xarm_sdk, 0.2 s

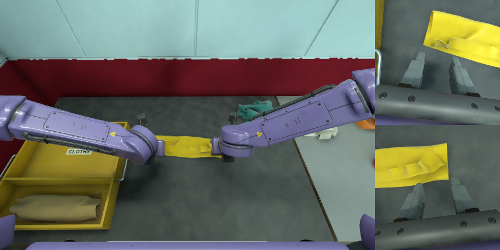R 407 -120 82, 34 0 -94, 0 -100 0, 47. L 406 117 81, 39 0 -92, 0 -100 0, 44. Base. Head 0 54. Camera 123 0 638, 58 0 -81, 0 -100 0
right.set_servo_cartesian([407.0, -119.9, 81.6, -179.9, -20.0, -0.3])
right.set_gripper_position(424)
left.set_servo_cartesian([405.6, 117.1, 80.6, 179.8, -22.7, 0.3])
left.set_gripper_position(400)
base.move(0.0, 0.0, 0.0)
head.move(0.0, 54.5)

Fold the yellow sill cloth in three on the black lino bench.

right.set_servo_cartesian([407.2, -120.2, 81.6, -179.9, -20.0, -0.3])
left.set_servo_cartesian([406.9, 117.0, 79.5, 179.3, -22.2, 3.0])
head.move(-0.2, 54.4)
